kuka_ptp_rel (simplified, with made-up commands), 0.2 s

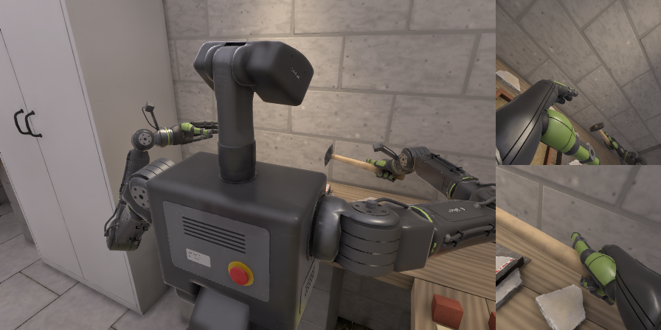R joints 80 46 -81 78 80 -41 35, 654 -202 109, 10 40 -91, 99 7 14, 0, tips 64 97 77, 22 34 65, 6 35 57, -11 33 52, -28 42 69. L joints 6 39 43 127 92 -68 73, 406 316 322, 35 -94 0, -93 -35 6, 96, tips 15 12 123, 21 -106 124, 4 -106 125, -13 -107 122, -28 -104 102. Torso joints 346. Base. Camera -376 -230 603, 81 42 -41, 46 -89 -2

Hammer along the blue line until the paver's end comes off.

R: PTP_REL {A1 1.65, A2 2.82, A3 2.36, A4 4.35, A5 4.41, A6 0.36, A7 3.75}
L: PTP_REL {A1 0.34, A2 0.39, A3 -0.23, A4 -0.08, A5 -0.09, A6 0.05, A7 0.42}
SET_torso({t1 -2.3})
